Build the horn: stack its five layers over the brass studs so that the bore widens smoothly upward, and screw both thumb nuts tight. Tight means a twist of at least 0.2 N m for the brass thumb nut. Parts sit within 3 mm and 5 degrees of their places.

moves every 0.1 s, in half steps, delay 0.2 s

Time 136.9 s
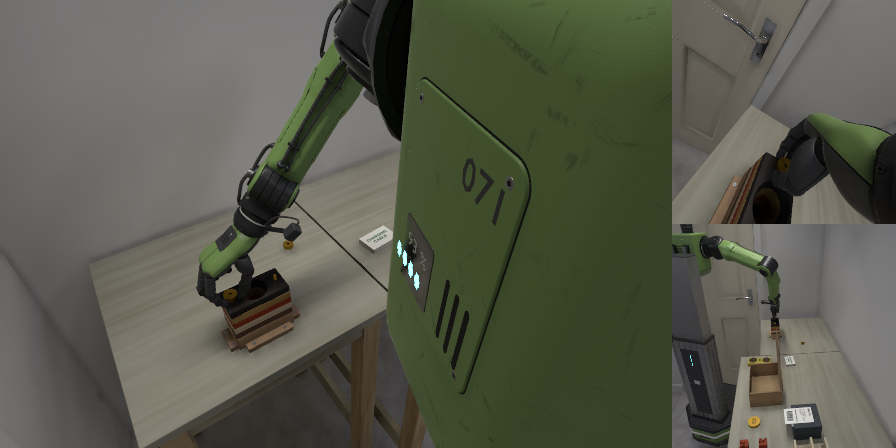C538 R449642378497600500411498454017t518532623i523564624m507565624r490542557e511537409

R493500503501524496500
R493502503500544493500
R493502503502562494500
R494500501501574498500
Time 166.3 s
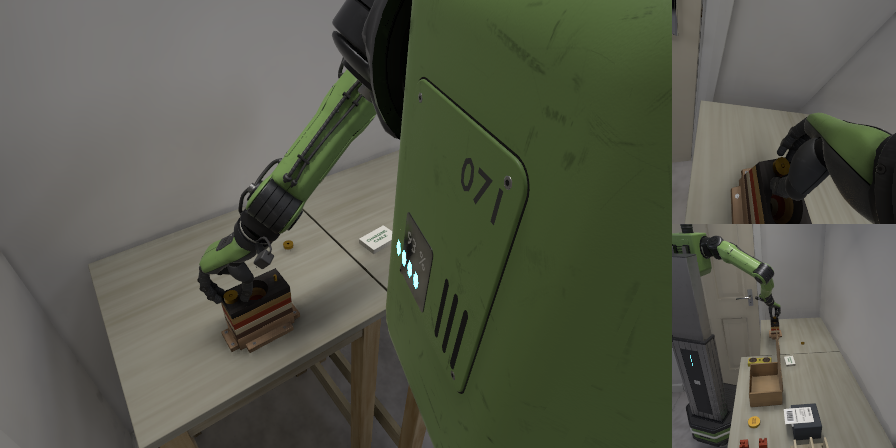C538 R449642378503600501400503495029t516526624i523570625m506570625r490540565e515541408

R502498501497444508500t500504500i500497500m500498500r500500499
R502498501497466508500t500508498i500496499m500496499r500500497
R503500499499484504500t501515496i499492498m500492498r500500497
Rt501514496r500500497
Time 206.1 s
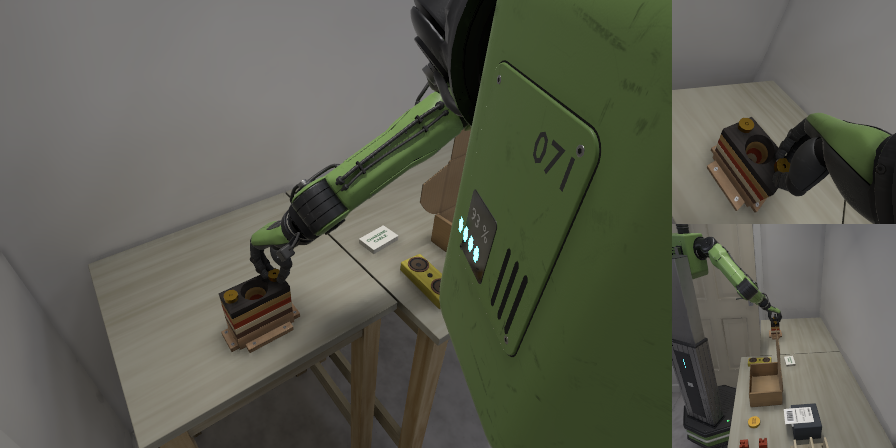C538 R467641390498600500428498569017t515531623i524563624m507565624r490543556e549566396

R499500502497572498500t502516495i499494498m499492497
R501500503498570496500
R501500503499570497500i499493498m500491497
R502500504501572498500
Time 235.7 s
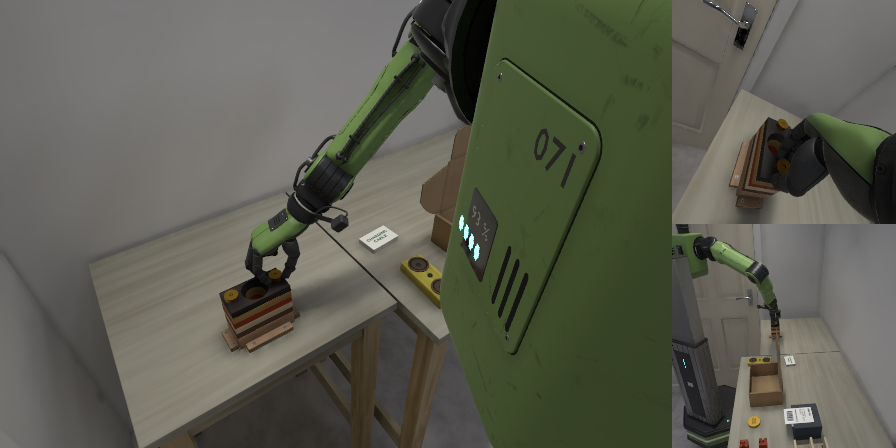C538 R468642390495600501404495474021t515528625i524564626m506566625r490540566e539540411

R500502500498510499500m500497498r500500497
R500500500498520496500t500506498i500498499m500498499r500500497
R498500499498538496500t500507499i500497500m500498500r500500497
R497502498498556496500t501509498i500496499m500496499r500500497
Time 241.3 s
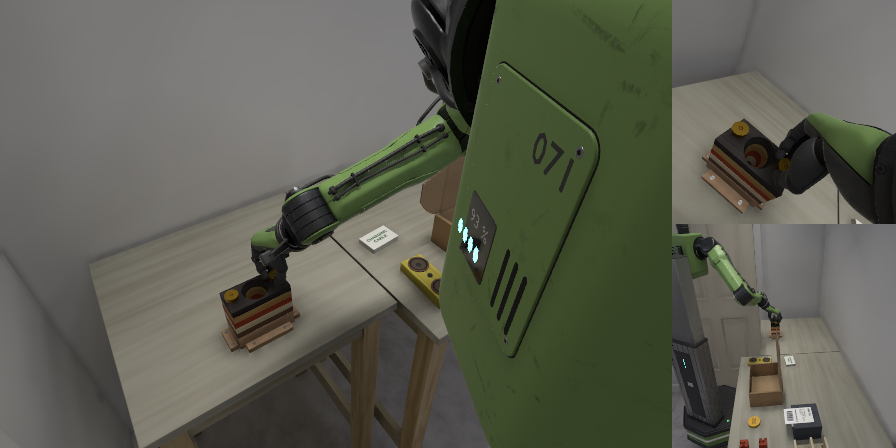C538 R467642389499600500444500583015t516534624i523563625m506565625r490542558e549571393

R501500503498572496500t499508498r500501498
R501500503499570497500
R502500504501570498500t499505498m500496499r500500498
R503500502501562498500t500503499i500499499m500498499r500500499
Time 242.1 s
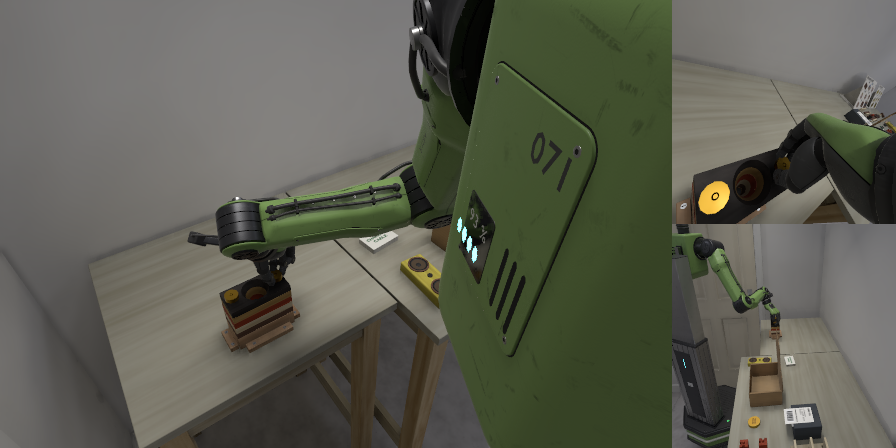C538 R467642390499600499532501595015t516534623i523562624m506565625r490543557e532588377

R502500501500502500500t499492501i500507501m500506501r500499503
R500500500500492500500t499493501i500506501r500499505
R500500500497470501500t499494501i500505501r500499505
R500500500497444501500i500503500r500499505
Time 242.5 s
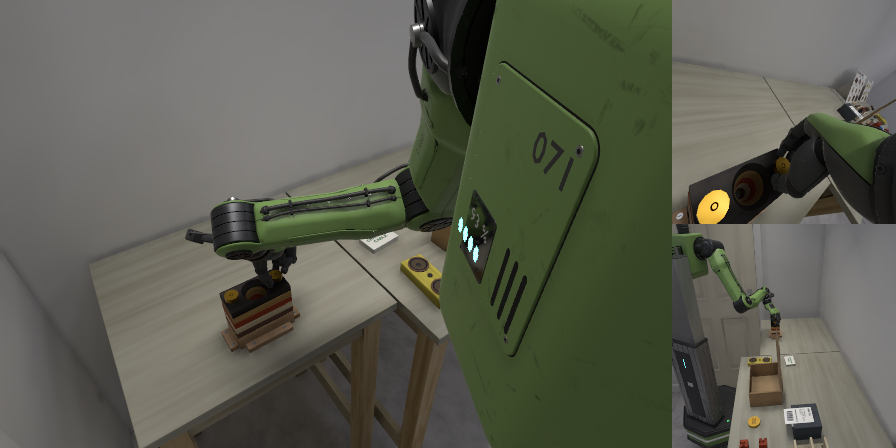C538 R467642390500600499532501595029t516526624i523569625m506571625r490542561e532588377

R501500498497422501500t500498500r500499503
R499500497499408502500r500499502
R499502494502404504500t500499500
R498502492502404504500i501500500m501500499
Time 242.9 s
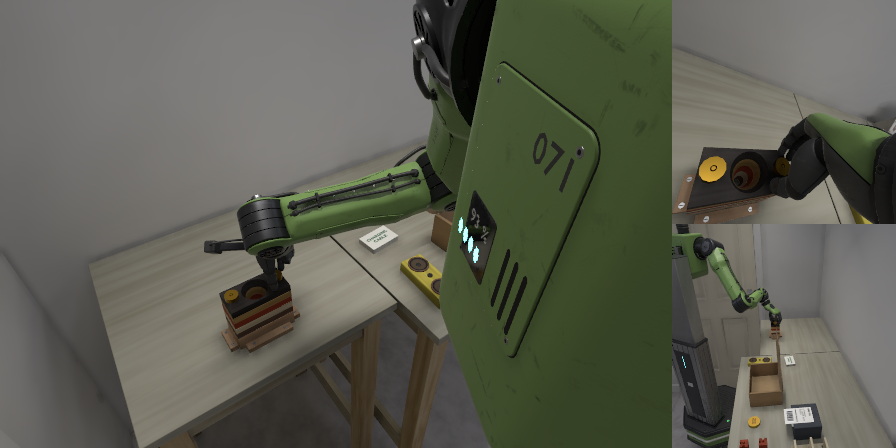C538 R467642390501600498479502598035t515522624i523572625m505573626r490541565e544580385

R500502493503404502500
R501502496503404502500t500503500m501499500
R502500501501406503500t500508499i499498500m500496500r500500499
R502500504500406500500t500515497i499495499m500493498r500500497
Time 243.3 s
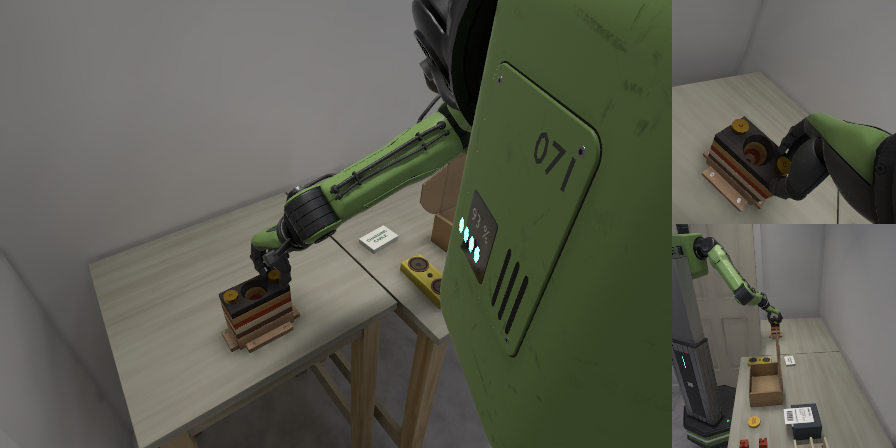C538 R467642389499600501418498558036t516521625i524572625m506572625r490540566e550561400

R501502506500404500500t499503499i500499500m500499500r500500501
R498500503501416503500t500502500i500498500m500498500r500500499
R499498502503438507500t499493502i500500501m500501501r500500502
R502498501503460507500t499500501i500497500m500496500
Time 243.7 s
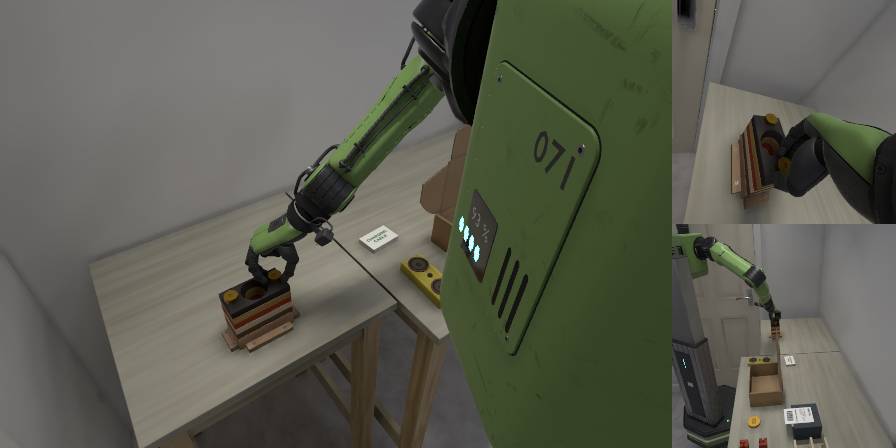C538 R467642390498600501400498492024t516529623i524569625m506569625r490540565e540542410

R502498501501482503500t499497500i500496500
Rt500498500i500496500m500496500
R500500500500500500500i500496500m500501500
R500500500t501505499i500501500m500498499
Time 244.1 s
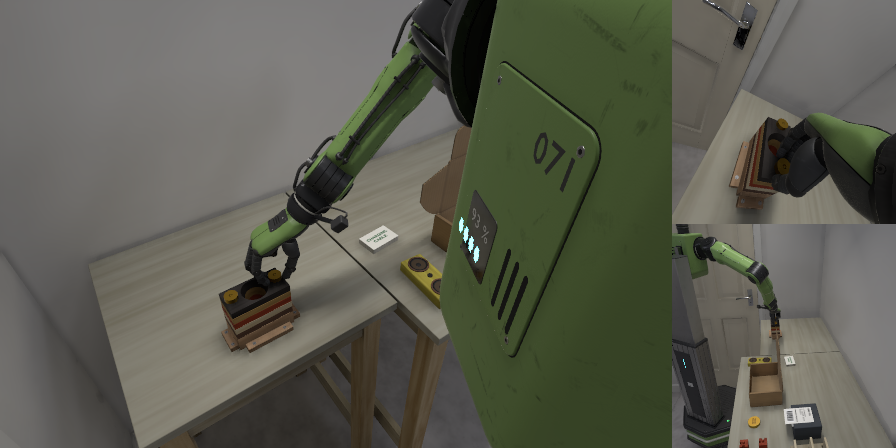C538 R468642390495600501404495474024t515526624i523565625m506566625r490540566e538540411

Rt501513497i500498499m500495498r500500498
Rt501518495i499494498m499492497r500500497
Rt501516495m499492497r500500497
R498500499500502500500t500509498i499496499m500494498r500500497
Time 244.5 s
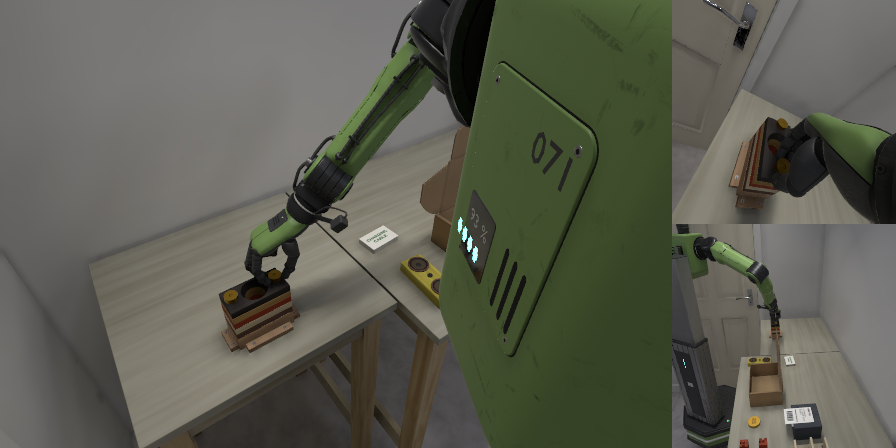C538 R468642390495600501404495474019t516531623i524564625m506566625r490540564e539540411

R498500499499514497500r500500497
R497498501496530495500m500494498r500500497
R497500501496548495500t501510497m500493498r500500497
R500502500498564496500
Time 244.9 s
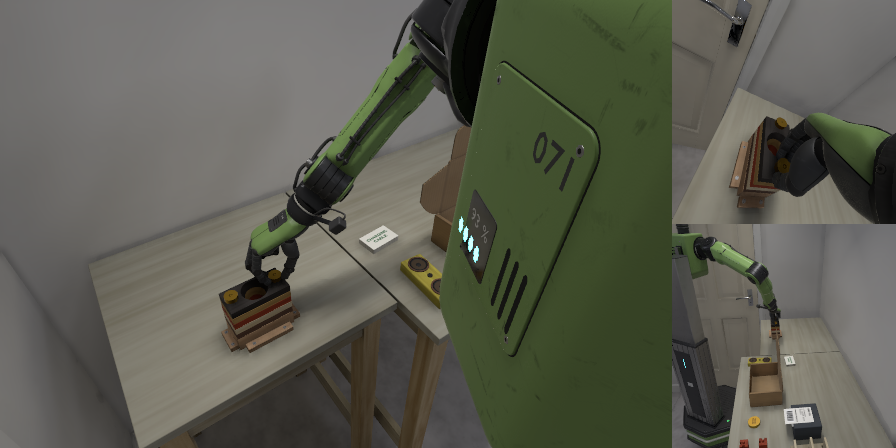C538 R467642390497600500401497485019t515530624i523564625m506565625r490540560e539540411

R500502500498570499500t501511497r500501497
R500500500500572500500t501509498
R501502498502572501500t501511497i500495499m499494498
R499502497500570500500t501510498i500496499r500501499
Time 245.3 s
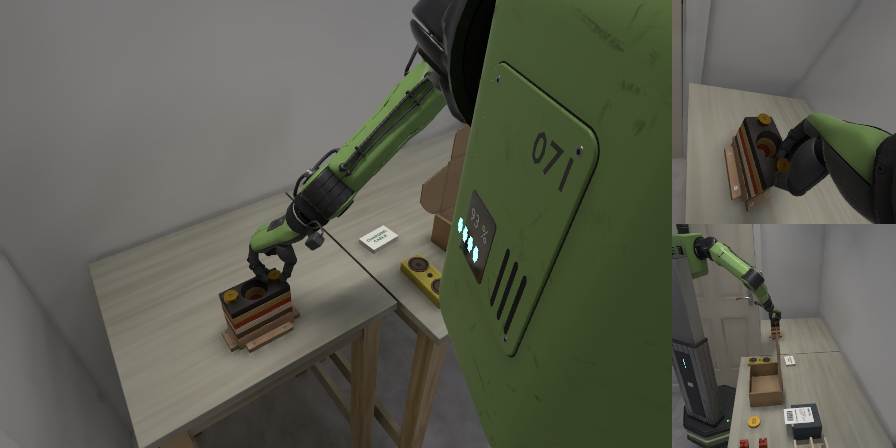C538 R467642390498600500406498535017t515532623i523563625m507565625r490541557e546551406

R498500499499570497500t501511497i499495499
R499500502499572497500t501511497i499495499m500492497r500502499
R498500503498572496500t501507498i499497499m500494498
R499500504497570498500
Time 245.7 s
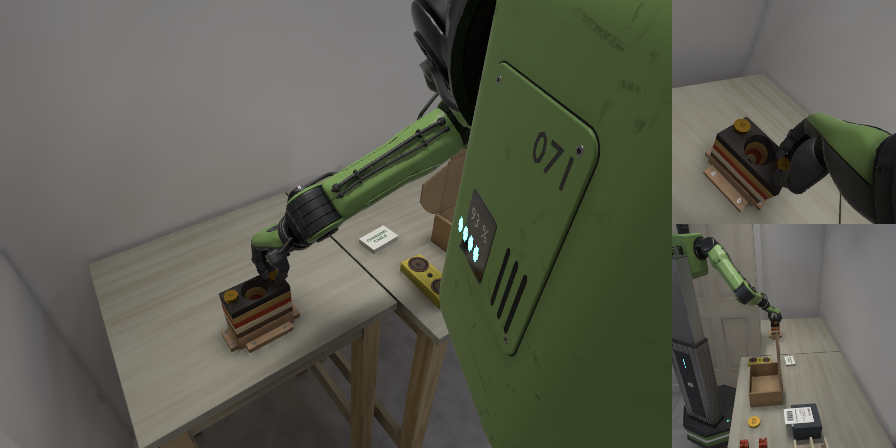C538 R467642389499600500438500579013t515535623i523562625m506564625r490543556e549569394

R502500504497570498500
R502498504498570499500t500508498i500497500
R502500504499570497500t499503499i500499500m500496499
R502500504502568497500t499503499m500497499
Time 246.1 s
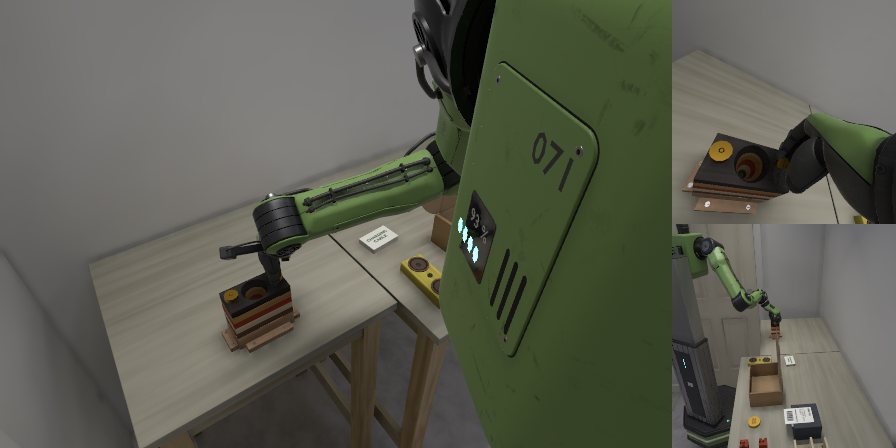C538 R467642390499600497488502599011t516535623i523561624m506563624r490543555e542582384

R503500502502556497500t500501500i500500499m500499500
R502500501503540499500t500499500m500501500
R502500501503522499500t500497500i500503500m500503500r500499501
R501500503500510500500t500496500i499505501m500505500
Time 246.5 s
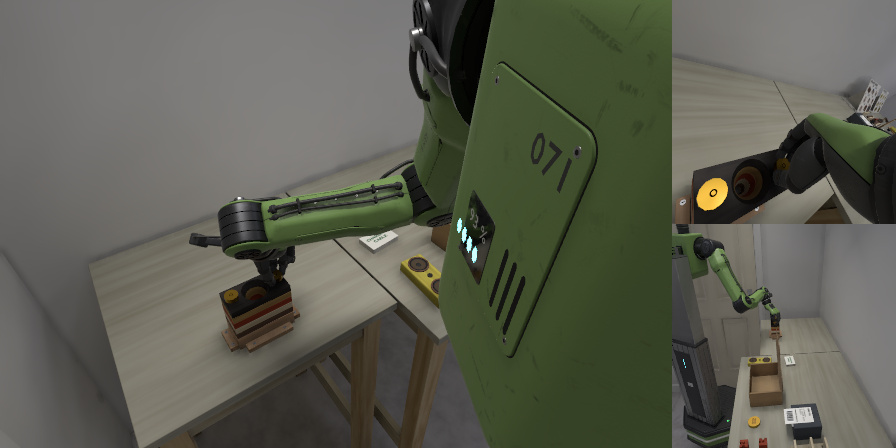C538 R467642390500600499530501595014t516533624i524562624m506564625r490543555e533588377

R501500503500504500500t500491500i500509501m500508500r500499504
R500500500500498500500t500492501r500499505
R500500500498480499500t500494501r500498506
R500500500497458501500t499496501i500503501m500501501r500499505
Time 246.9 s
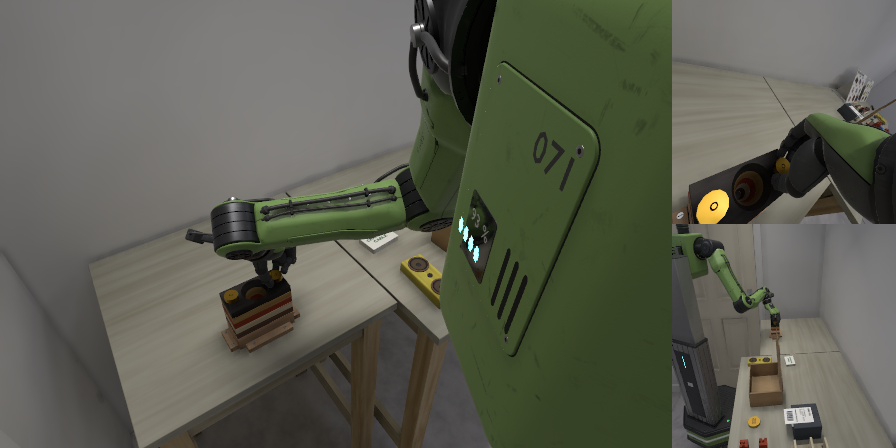C538 R467642390500600499534501594029t516525624i523569625m506571625r490542559e532588377

R500498500497434501500r500499504
R501500498499414502500i501502501r500500503
R501502496501406503500i501501500
R500502493503404502500r500500501
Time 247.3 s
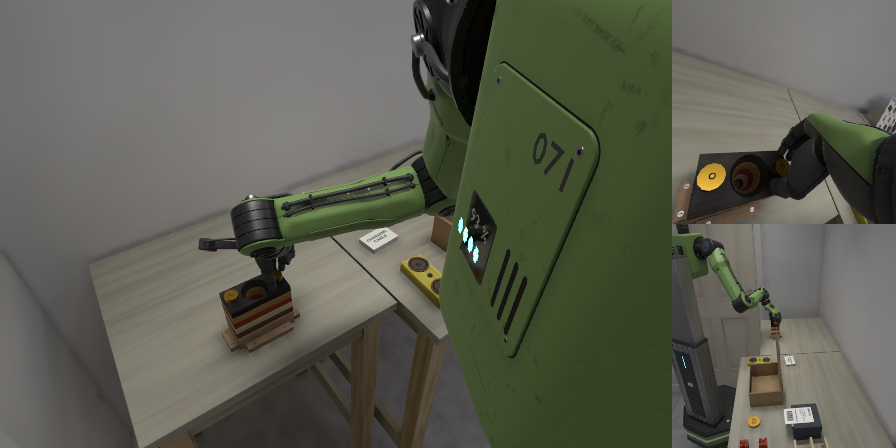C538 R467642390500600498488502599035t515522625i523572626m506572626r490540565e542582384

R500502493503404502500
R501502496502404504500t500502500i500499500m500499500
R501502498501404503500i500498500
R503502502500404500500
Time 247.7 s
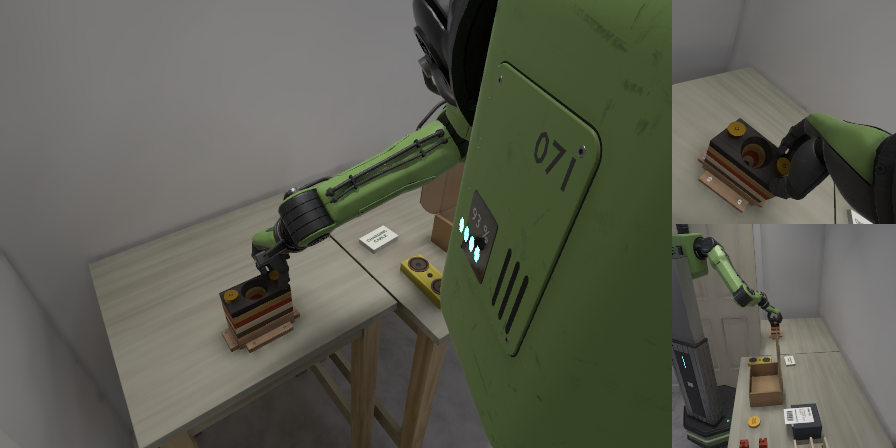C538 R467642389499600501424499565035t515522625i524572625m506572625r490540566e550563398

R499502504500404500500
R498500506500408500500t499501500
R500500507502426504500t499505499i499498500m500497500r500500499
R501498503503448507500t500510498i499495499m500495499r500500497
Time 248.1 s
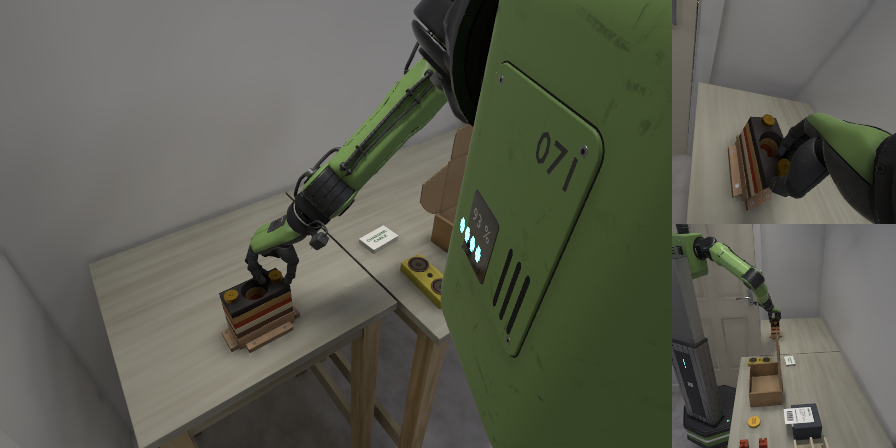C538 R468642390499600501400499499032t515524625i524571625m506571625r490540566e541542410

R503498499501472506500t501515496i499492498m500493497
R500498500501490503500t500498500i500496500m500495500r500500501
R498498499i501498501m500502501
Rt500503500i500501500m500499500
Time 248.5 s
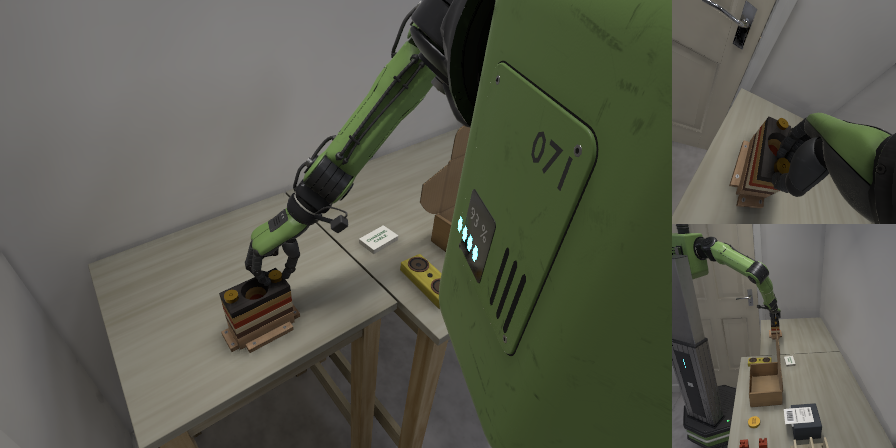C538 R468642390495600501404495473020t515530623i523565625m506566624r490540564e539540411

Rt501512497i499498499m500496498r500500498
Rt501518495i499494498m500492497r500500497
R500498500500502500500t501517495
R498500499499516497500r500500497
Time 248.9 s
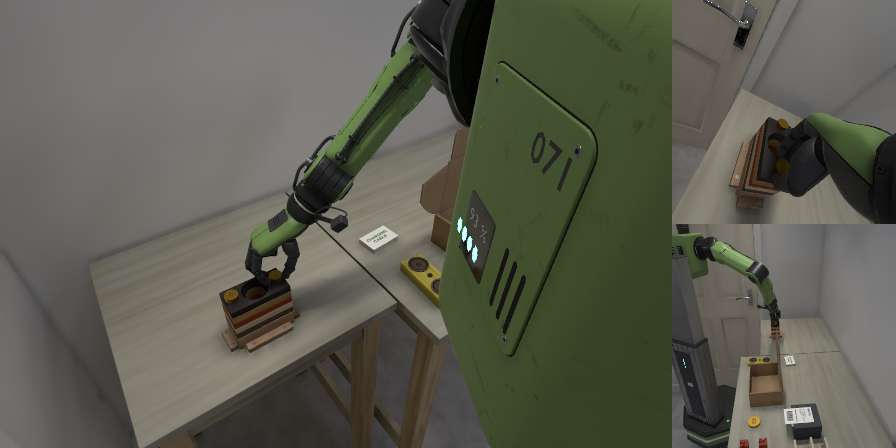C538 R468642390495600501404496474019t515531623i523564625m506565624r490540564e538540411

R497500498496532495500i499493498m500492497r500500497
R497500498496550495500t502516495
R498500499498566496500m500493498r500500497
R498500499500574500500t502515495m500494498
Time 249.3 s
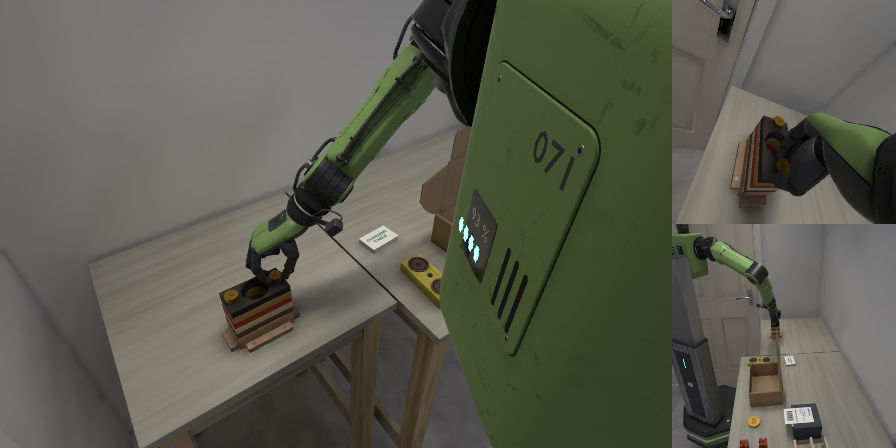C538 R468642390498600500400498496014t515533623i523562624m506563624r490540560e540542410

R499500497499576502500r500501497
R499502497499576502500
R497502498500576500500
R497500498499576497500r499501499
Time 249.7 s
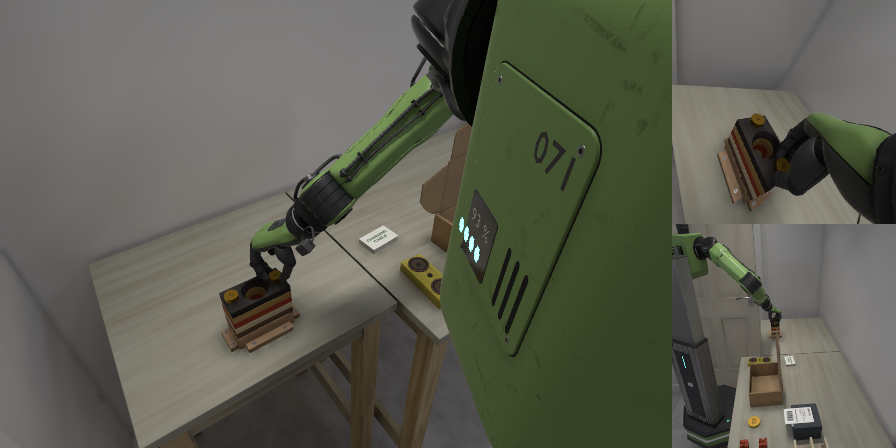C538 R468642390498600500414498551016t514532623i524563624m506564624r490541557e549556403

R497500501498572496500
R496502502498558496500
R498502503498544499500t502512497i499495499m500494498r500501500
R498500503498524499500t501504499i500498500m500498500r501500500
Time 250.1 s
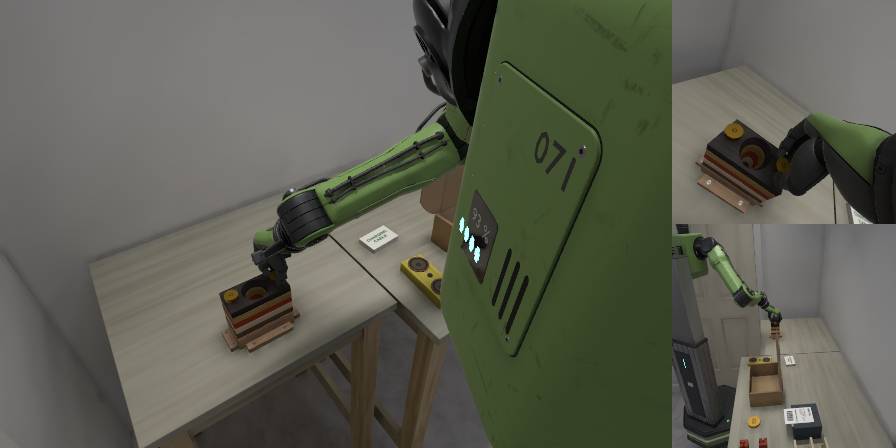C538 R467642390500600500450500587017t514532623i524564624m506565624r489542556e548573391

R498500503500510500500t500499500i500501500m500501500
Rt500499500i500503500m500503500r500499500
R500502500500502500500t500498500i500504500m500504500
Rt500498499i500505500m500505500
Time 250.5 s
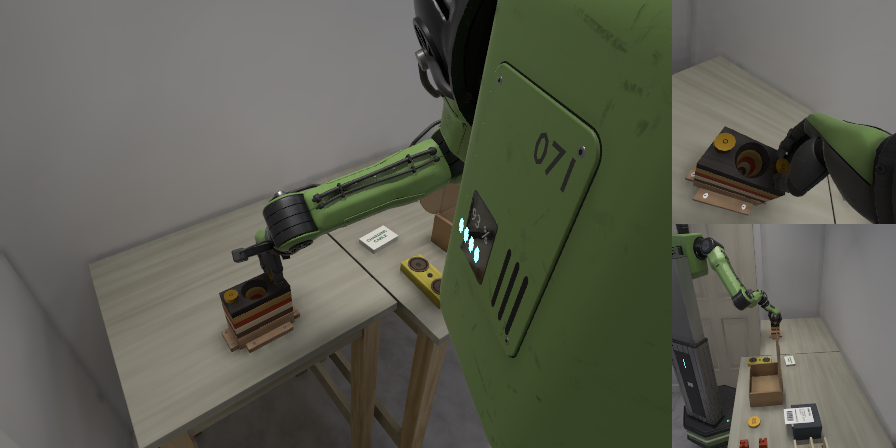C538 R467642390500600499461501592021t514529624i524565625m506566624r490542556e547576389

R500500500t501494500i500505501r500499504
R500500500500482500500t501494500m500503500r500498506
R501500498502462501500m500502501r500498506
R502500497503438502500i500502500r500500506
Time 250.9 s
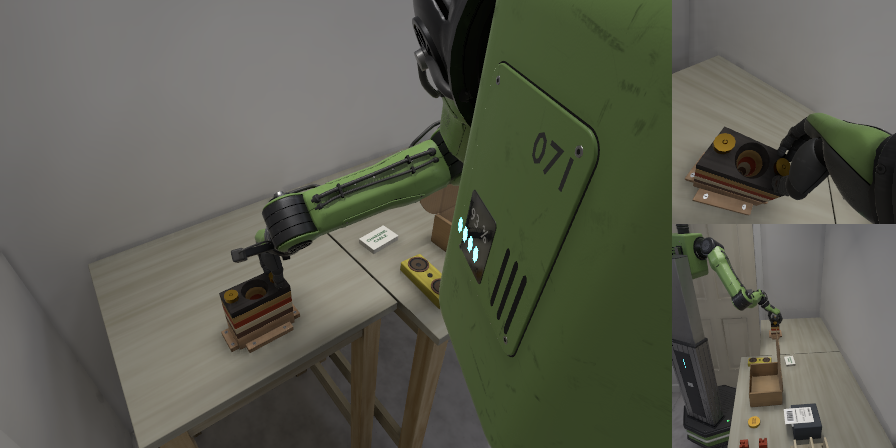C538 R467642390500600499456501590032t514524624i524570625m506571624r490541560e547575390

R502502497503420502500t500500501i500499500r500500505
R502502497502412501500t501505500i500497500m500498500r500501502
R504500498500412500500t501509499i499494499m500496499r500501498
R502500501498410499500t499500500i500501500m500499500r500500501
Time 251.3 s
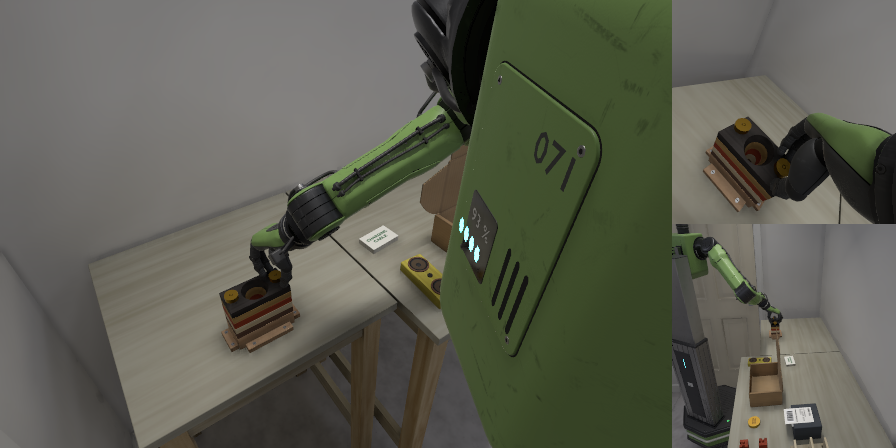C538 R467642390499600501415498553032t515523624i524570626m506572625r490540566e549558401

R501500503498414499500t499498500i500501500r500500501
R499498502502430501500m500499501
R502498501502452504500t500502501i500496500m500496500
R503498499499474504500t500509501i500495500m500495500
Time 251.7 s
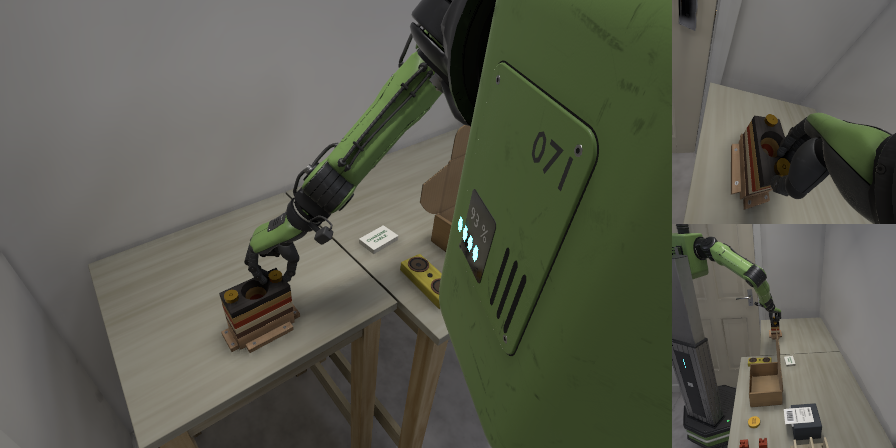C538 R467642390499600501400499494030t515525624i524569625m506570625r490541566e540541411

R503500499499490502500t500504500i500495500m500494500
Rt500505500i500495500m500495500
Rt500502499i500497500m500499499
Rt501509498i500498499m500496498r500500499
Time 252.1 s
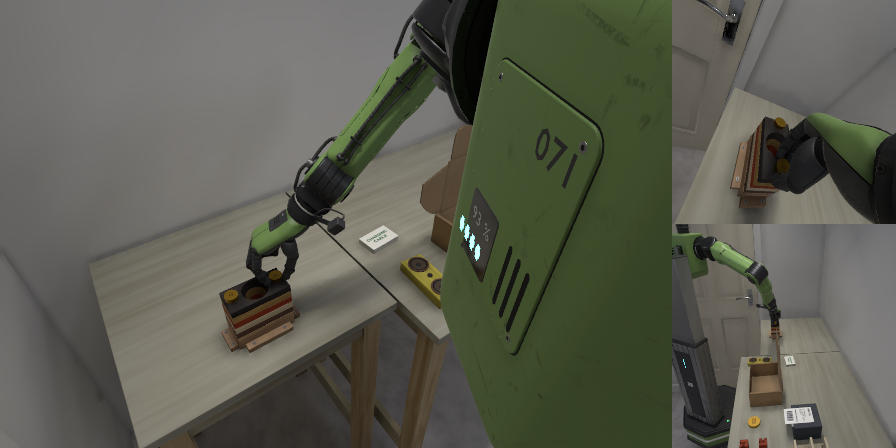C538 R468642390496600500402497482020t515529625i524564625m506565626r490541566e539540411

Rt501516495i499496498m500494497r500500497
Rt501518494i499495498m500493497
R498502499500508500500t501520493i499492498m499490496r500500497
R497502501498518499500t501520493r500500497
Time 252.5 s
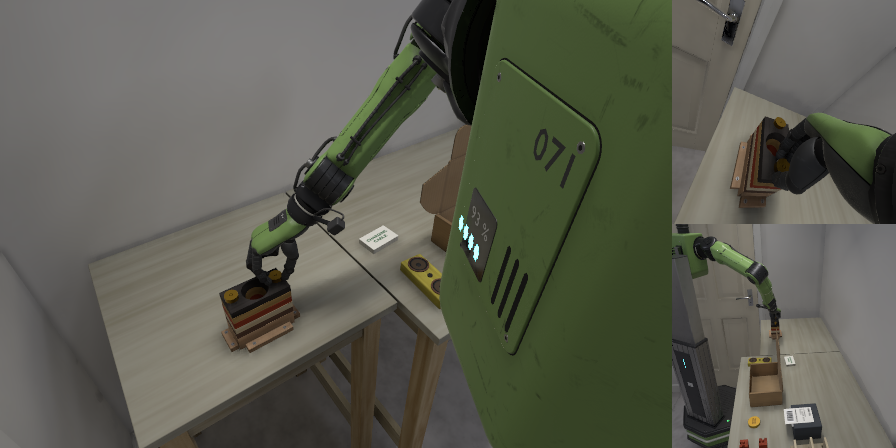C538 R468642390497600500402497482017t516532624i524563625m507565625r490541563e539540411

R497502501499530497500t501517494i499494498
R496502499499538497500m500492497r500501497
R497502501498542499500t500517493i499496498m500490496
R496502502498542499500t499517493i499497499m500489495r500501497
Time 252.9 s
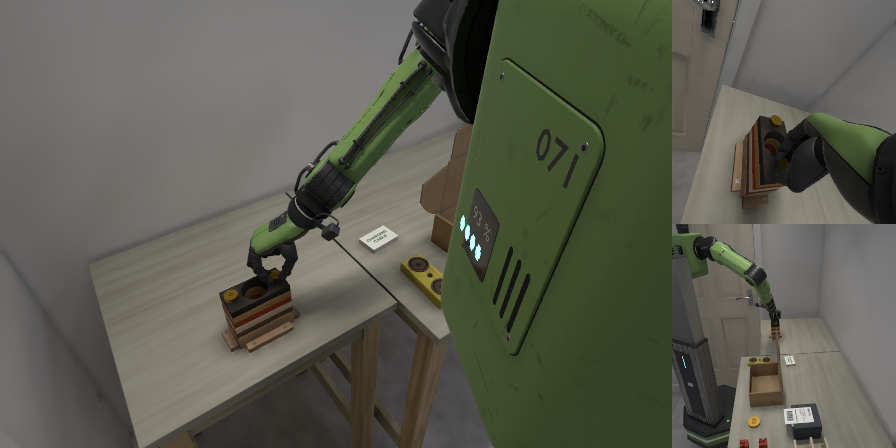C538 R468642390498600500400498503006t518538623i523557623m505563624r490541560e542544409

R496502502500534500500t498514495i499498500m500489496
R499502502500524500500t499512496m501491497r500501498
R500502500500512500500r500501498
R501504503t498510496i500499499m500492497
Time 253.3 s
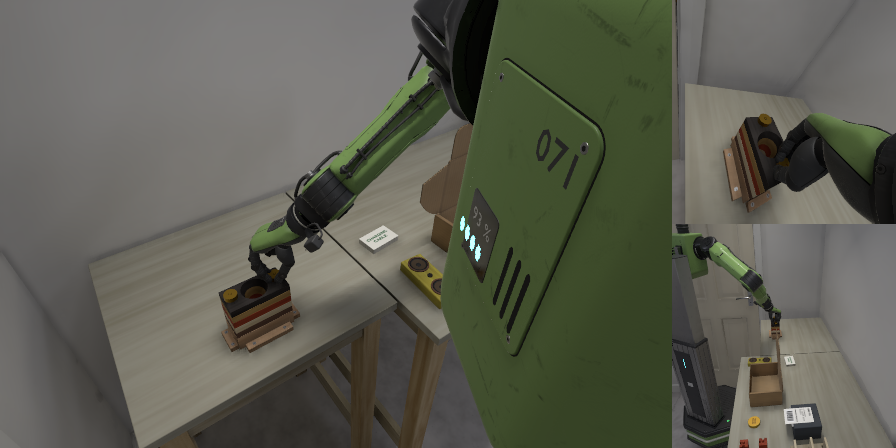C538 R467642389498600500404498529005t519539622i523557624m506563625r490542557e546550406

Rt498511496i500498499m500491497
hold
hold
R501504503
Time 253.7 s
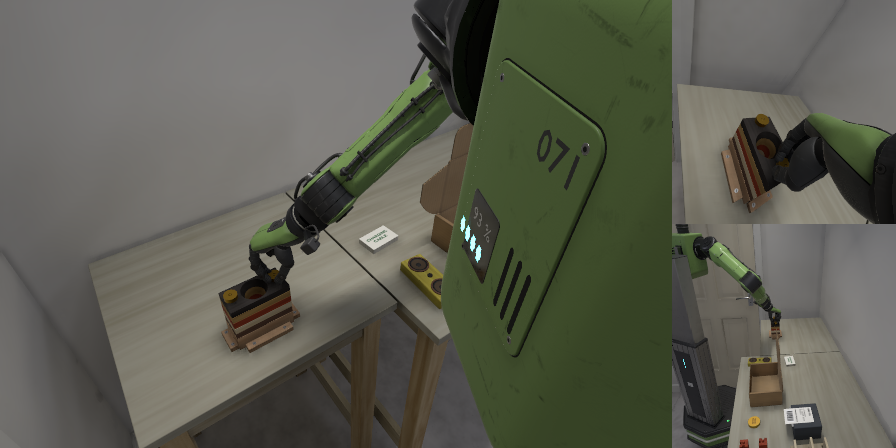C538 R467642389498600500405498530006t519538623i523557623m506563625r490543556e546550406

Rm500492497
Rt497510497i499499500m500493497
Rt497510497
Rt497509497
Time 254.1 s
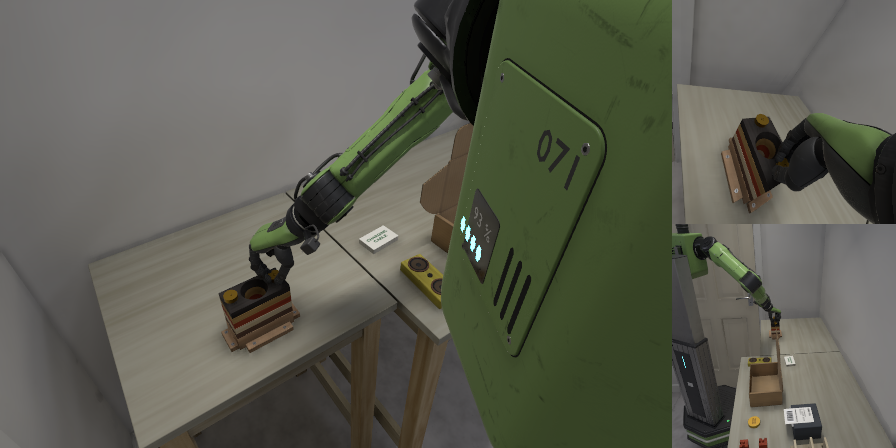C538 R467642389498600500405498530006t519538623i523557624m506563625r490543556e546550406

R501504503501506498500t497507498i500499500m500494498
R499504504500516500500t497505498i500501500m500495498
R501504506500528500500t497508498i500499500m500494498
R499506504500542500500t497508498
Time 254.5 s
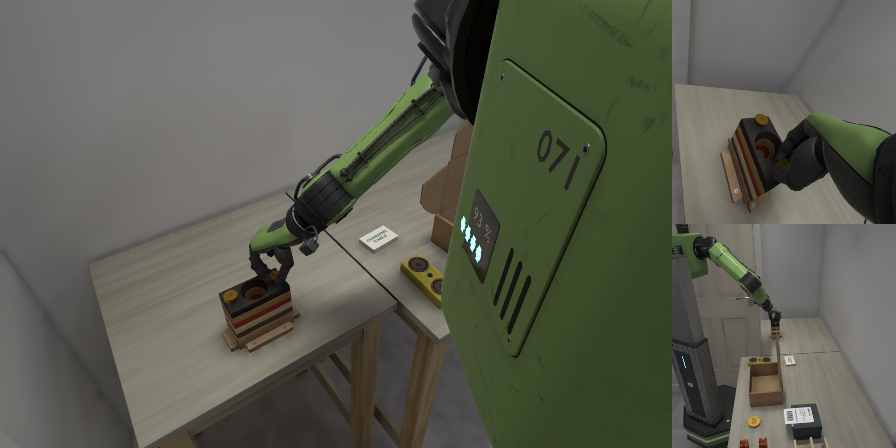C538 R467642389498600500406498535008t519537623i524558624m505562625r490543555e547552405

R498506503500550500500t497509497
R499504504499554497500t498508497i499499499
R498504506499554497500t498506498i499499500m501495499
R497504505499554497500t498505499
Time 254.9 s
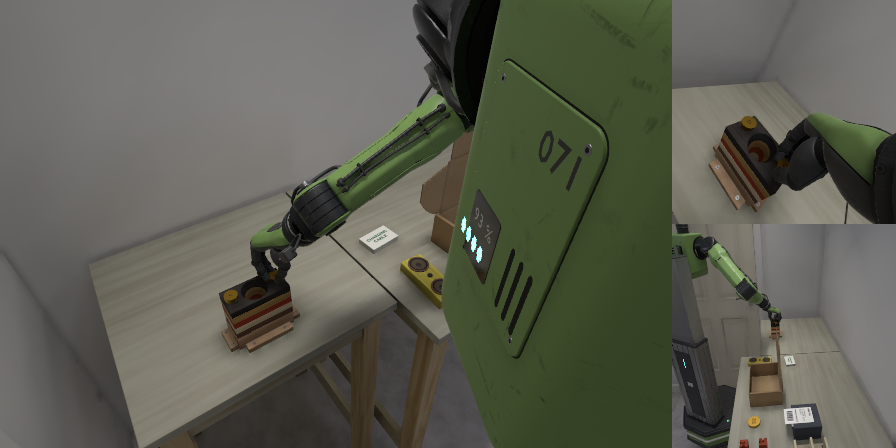C538 R467642390498600500424499566008t518537624i524558624m505563625r490543555e550563398

R499504504498550496500t498507498i499498500
R501506506498540499500t498505499i499499500m500496499r500500501
R500506507498528499500t498502499i499500500r500500502
Rr500499503
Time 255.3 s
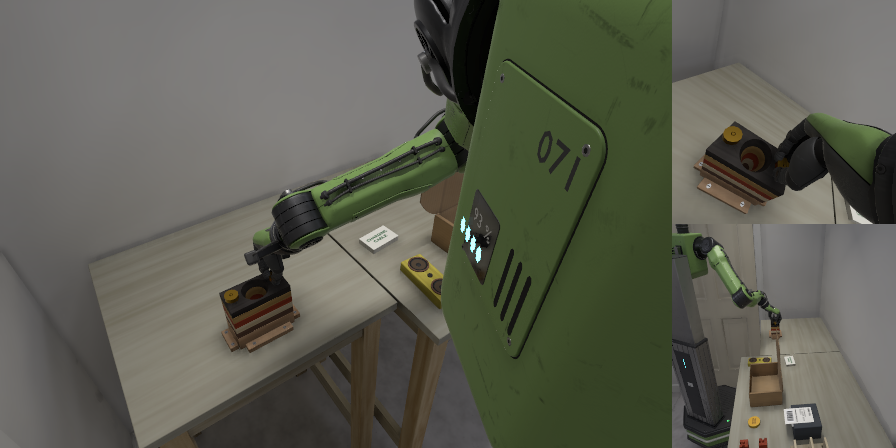C538 R467642389499600499452501588009t517537624i524559625m506564626r490543556e548574390

Rt499501500i499500500m500496499r500499503
Rt499503499
Rt499505499m501495499
hold
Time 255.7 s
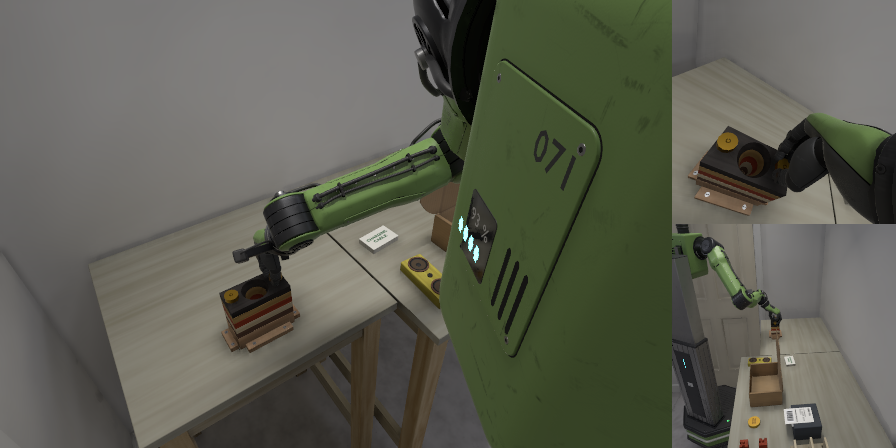C538 R467642390500600499458501591012t517534624i524560625m505563626r490542559e547575389

Rt498506499
Rt498504499
Rm500497498
R502506504500504500500t498503499r500499501
R502506504498514499500t498503499m500497499r500499502
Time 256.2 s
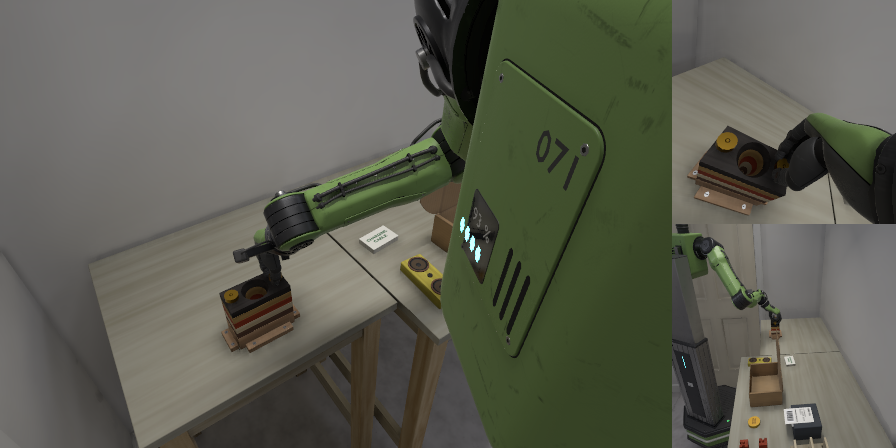C538 R467642390500600499458501591012t517535624i524561625m506563626r490542559e547575389

R502504504498526499500r500499502
R502504504498540499500t499506498i499497499m500495499r500500501
R502504504498548499500t499507498r500501499
R501504503498540499500t500508498r500501498
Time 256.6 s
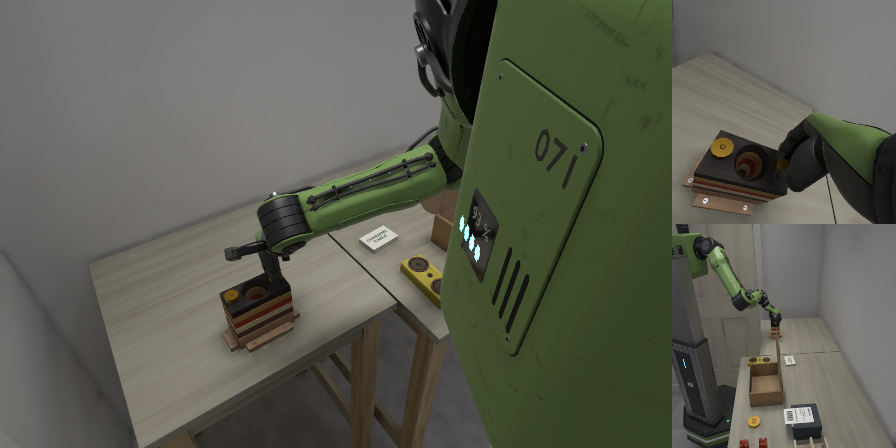C538 R467642390500600498476502597013t516533624i524561625m506563625r490541561e544579386

R499504502500528500500t500508498i499496499m501496499r500501497
R499504502500514500500t501509498
Rt500507498i499496499r500501498
Rt500505499i499497499m500498499
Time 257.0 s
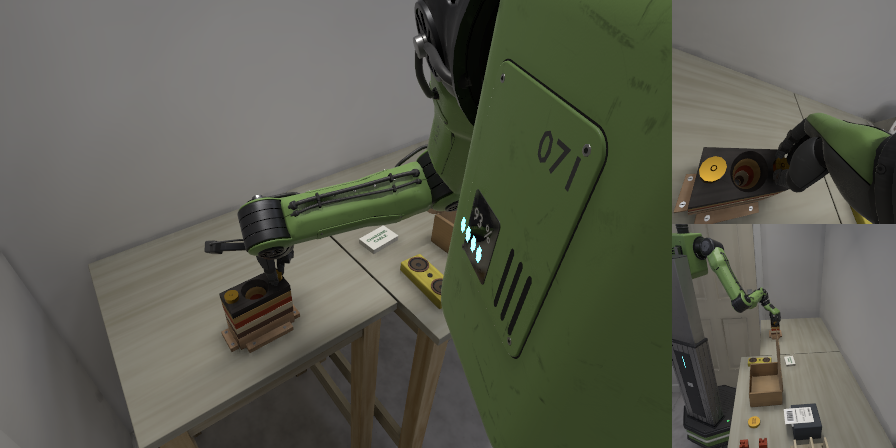C538 R467642390500600498499502600010t515535624i524561625m506561625r490542558e540583382

Rt500505499i499498499r500500501
R499504502500502500500t500503499i499499500
R497504501500508500500t500498499i500503500m501503500r500498503
R496504499500514500500t500492500i500508500m501509500r500498506
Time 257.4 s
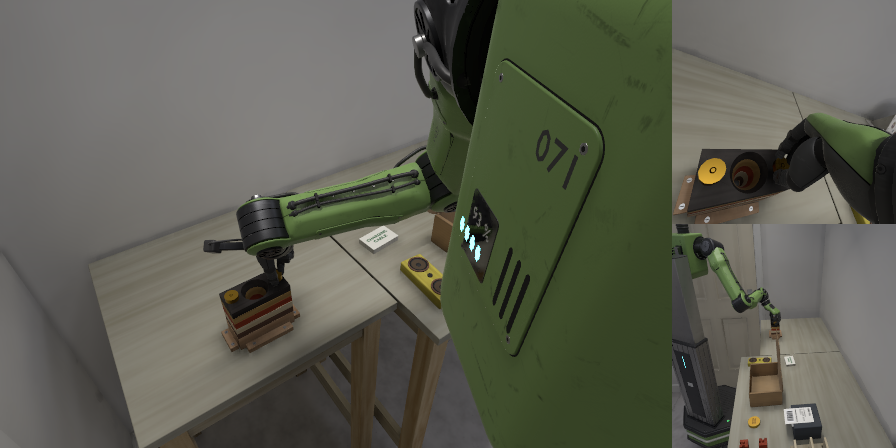C538 R467642390500600498499502600012t515534624i524561625m506560625r490542559e540583382

R496504502500518500500t500489500i499510500m501511500r500498507
R496504502500520500500t500491500
R498502499500520500500
R499502497500520500500
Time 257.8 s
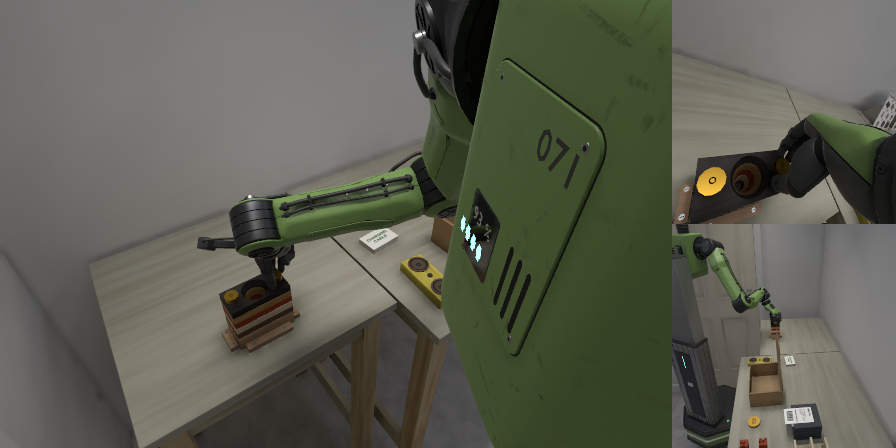C538 R467642391500600498512502599032t515523624i523570625m506571625r490540566e537585380

R500504500500516500500i500501500
R500504500500504500500
R501502498498482499500
R501502498498460499500
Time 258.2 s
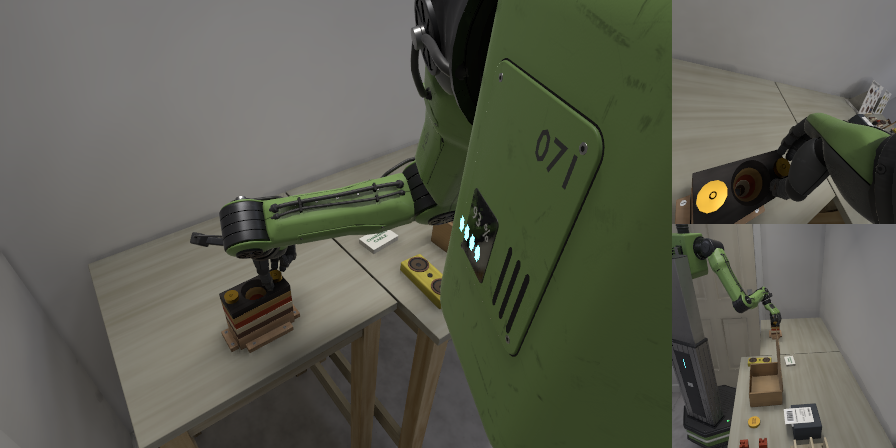C538 R467642390499600499522502598036t514522624i523573625m507572625r490540566e535587378

R499502497499436502500
R499502497501418503500
R499504494502412501500
R500504493503412502500
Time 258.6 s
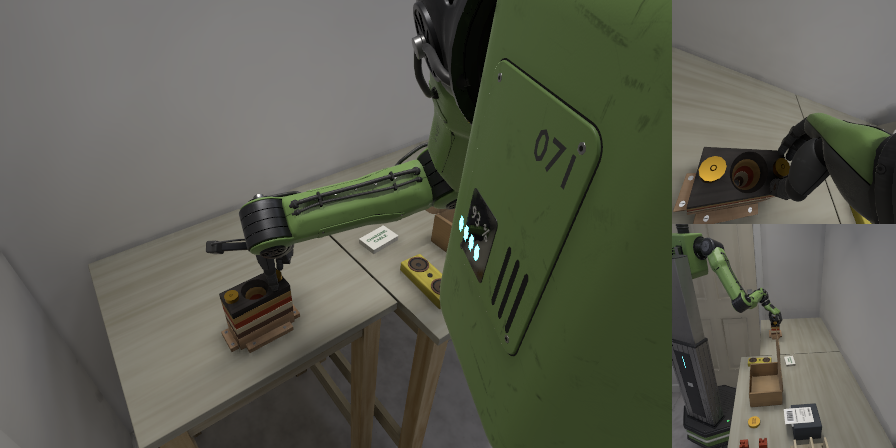C538 R467642391500600498478502597036t515521624i523573625m507572625r490540566e544579386

R500504493503414502500
R499504494502414504500i501500500
R501502498501412503500t501507499i500497500m500497500r500500499
R503502502500412500500t501516497i499493499m500493498r500500497
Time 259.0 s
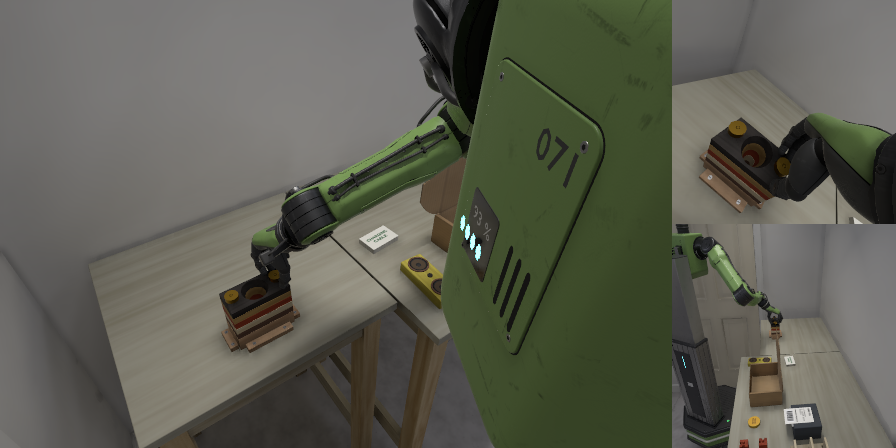C538 R467642389499600501422498563036t515521624i523573625m507572625r490540566e550563398

R499502504500414500500t502524494i499489498m499489497
R499502504500420500500t499497501i501499500m500500501r500500501
R499498502501436503500t499495502i501502501m500501501r500500502
R499498502502456504500t498502500i500499500m500498500r500501499
